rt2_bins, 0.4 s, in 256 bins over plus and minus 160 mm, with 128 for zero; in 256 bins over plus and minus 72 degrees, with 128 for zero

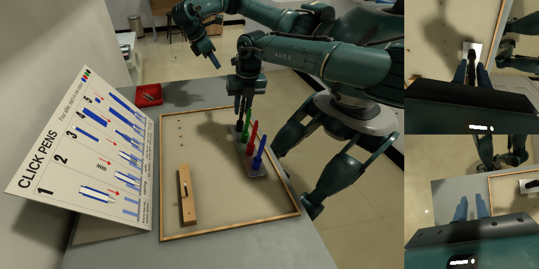R 334 -364 180, -51 14 -85, 29 96 -1, 20. L 377 -148 112, 1 0 -100, -88 48 0, 24. Base. Camera 737 210 503, -34 -61 -72, -85 52 -3

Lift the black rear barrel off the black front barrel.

0 128 128 128 128 128 128 209 127 128 129 128 129 54 199 128 128 128
